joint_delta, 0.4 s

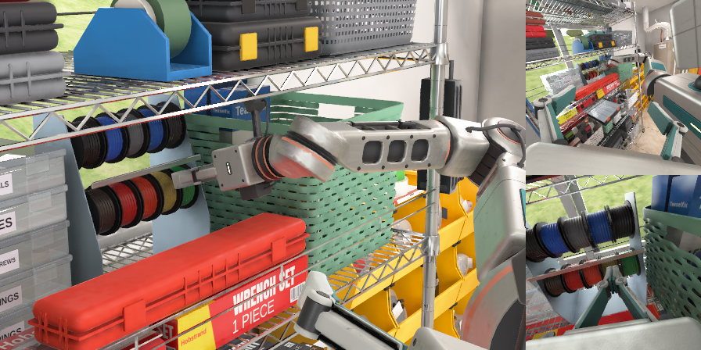R joints 40 119 -21 126 -155 89 54, 444 -704 182, 61 -73 -31, -77 -64 0, 0. L joints 64 25 -5 124 -93 91 -48, 351 87 260, -8 -99 -7, -92 10 -38, 144. Torso joints 326. Camera 548 604 495, -17 -96 -23, -98 17 0

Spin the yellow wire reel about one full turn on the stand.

R485489506482497494496501
